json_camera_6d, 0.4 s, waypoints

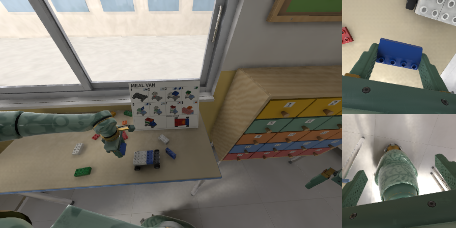R 474 260 322, -4 80 60, 47 55 -69, 110. L -251 175 575, 0 69 72, 13 72 -68, 63. Base. Camera 614, 0 -70 -72
{"right": {"position": [0.474, 0.260, 0.322], "rotation": [0.882, -0.257, 0.395, 0.470, 0.546, -0.694], "gripper": 0.110}, "left": {"position": [-0.251, 0.175, 0.575], "rotation": [0.991, -0.099, 0.089, 0.133, 0.717, -0.684], "gripper": 0.063}, "base": [0.000, 0.000, 0.000]}

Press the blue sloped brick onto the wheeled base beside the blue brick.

{"right": {"position": [0.475, 0.260, 0.323], "rotation": [0.882, -0.257, 0.395, 0.470, 0.546, -0.694], "gripper": 0.110}, "left": {"position": [-0.116, 0.181, 0.556], "rotation": [0.994, -0.084, 0.071, 0.110, 0.713, -0.692], "gripper": 0.053}, "base": [0.000, 0.000, 0.000]}
